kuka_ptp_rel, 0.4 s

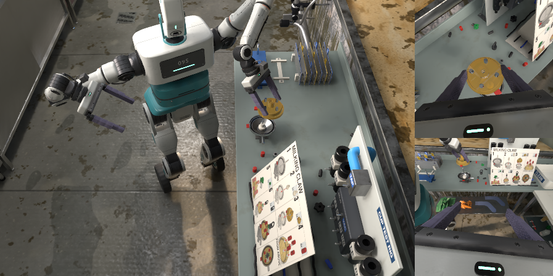R joints -32 75 77 119 -47 88 -22, 330 -308 307, 41 71 -58, 84 -54 -7, 128. L joints -17 147 32 130 -84 62 103, 447 272 199, 50 29 -81, 50 -87 0, 95. Torso joints 333. Base. Camera 1321 -347 1327, -58 21 -79, 40 91 -5

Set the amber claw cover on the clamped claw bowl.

R: PTP_REL {A1 -0.01, A2 -0.17, A3 0.01, A4 0.07, A5 -0.02, A6 0.05, A7 -0.07}
L: PTP_REL {A1 -9.03, A2 -0.02, A3 9.74, A4 1.10, A5 -2.25, A6 8.79, A7 11.63}
L: GRIP(85.5)
